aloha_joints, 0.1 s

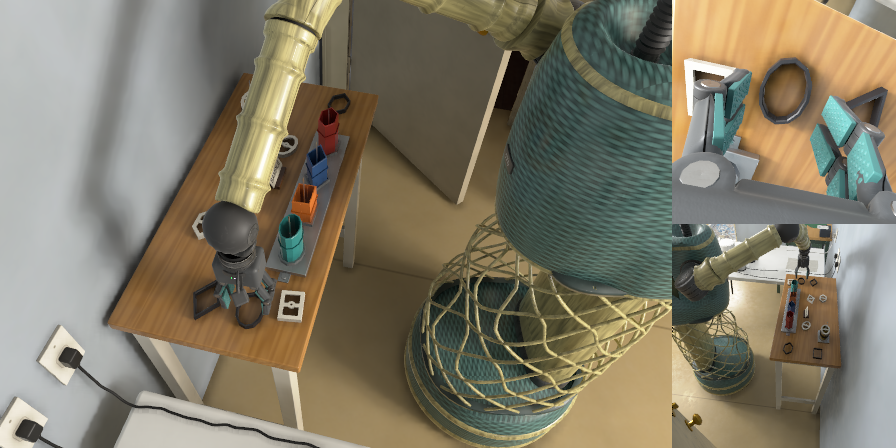R joints 118 -6 49 87 -52 -54 -12, 705 226 900, 0 0 -100, 99 -15 0, 68. Torso joints 630. Base. Camera 539 725 1811, 0 -60 -80, -100 -1 1
[2.060, -0.111, 0.849, 1.513, -0.901, -0.936, -0.216, 0.61, 0.630, 0.000, 0.000, 0.000]

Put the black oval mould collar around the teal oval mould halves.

[2.051, -0.116, 0.841, 1.510, -0.904, -0.927, -0.216, 0.61, 0.630, 0.000, 0.000, 0.000]
